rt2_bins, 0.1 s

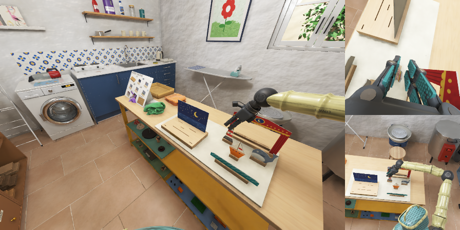R 768 110 149, 8 44 -90, 99 -17 0, 22. Base. Camera 122 53 573, 67 50 -54, 60 -80 0

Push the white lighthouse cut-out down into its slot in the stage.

0 128 128 127 128 128 128 205 128 128 128
